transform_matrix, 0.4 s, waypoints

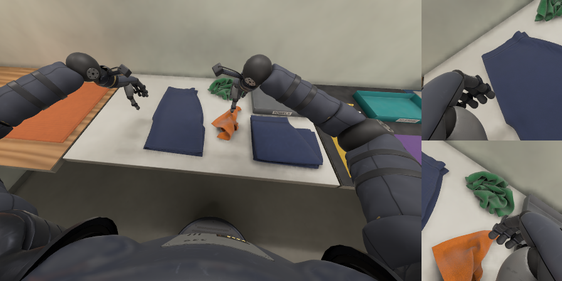R 598 -37 181, 0 13 -99, 100 0 0, 68, tips 15 5 124, 21 88 125, 4 88 125, -12 89 122, -26 87 110. L 585 354 172, 0 -13 -99, -100 2 -1, 68, tips 15 -6 124, 21 -88 126, 4 -89 125, -13 -88 122, -28 -90 109. Base. Head 6 54. Camera 123 7 563, 58 6 -81, 10 -100 0
right matrix: 0.004 1.000 0.001 0.598 0.992 -0.005 0.130 -0.037 0.130 0.001 -0.992 0.181; gripper: 0.068; thumb: 0.015 0.005 0.124; index: 0.021 0.088 0.125; middle: 0.004 0.088 0.125; ring: -0.012 0.089 0.122; little: -0.026 0.087 0.110
left matrix: -0.023 -1.000 0.002 0.585 -0.991 0.023 -0.132 0.354 0.132 -0.005 -0.991 0.172; gripper: 0.068; thumb: 0.015 -0.006 0.124; index: 0.021 -0.088 0.126; middle: 0.004 -0.089 0.125; ring: -0.013 -0.088 0.122; little: -0.028 -0.090 0.109
base: 0.000 0.000 0.000
head: 0.099 0.948

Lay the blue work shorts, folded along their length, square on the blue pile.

right matrix: 0.015 1.000 0.027 0.630 0.991 -0.019 0.136 0.102 0.136 0.025 -0.990 0.108; gripper: 0.066; thumb: 0.015 0.007 0.124; index: 0.021 0.086 0.125; ring: -0.012 0.087 0.122; little: -0.028 0.091 0.109
left matrix: -0.019 -1.000 0.023 0.624 -0.990 0.015 -0.137 0.346 0.137 -0.026 -0.990 0.098; gripper: 0.066; index: 0.021 -0.087 0.126; middle: 0.004 -0.087 0.125; little: -0.028 -0.089 0.109
